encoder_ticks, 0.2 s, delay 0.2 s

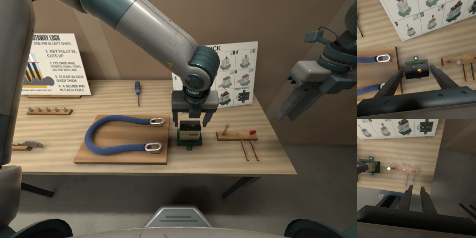R joints 127 68 -106 132 -68 95 -116, 410 -339 201, 0 0 -100, -1 -100 0, 27. L joints 123 5 -113 123 -83 62 -68, 449 -47 112, 21 0 -98, 0 -100 0, 96. Torso joints 637. Base. Head 0 50. Camera 131 -2 518, 64 0 -77, 0 -100 0
3492,2816,846,3552,1279,3123,727,27,3446,2101,766,3443,1109,2752,1270,96,637,0,0,2048,2048,2617

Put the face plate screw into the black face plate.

3388,2751,836,3564,1192,3038,546,27,3476,2201,783,3486,1168,2778,1196,96,638,0,0,2048,2048,2617
